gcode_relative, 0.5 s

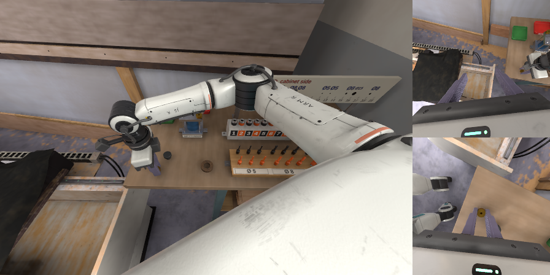R 439 25 15, 0 0 -100, 98 -20 0, 23. L 450 310 325, 49 -9 -87, -17 -99 1, 85. Base. Head -26 50. Camera 139 -34 489, 57 -29 -77, -45 -90 0

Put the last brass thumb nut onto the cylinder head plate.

T1 G91 G1 X-0.2 Y0.1 Z43.0 A0.0 B0.0 C0.0 S0.1
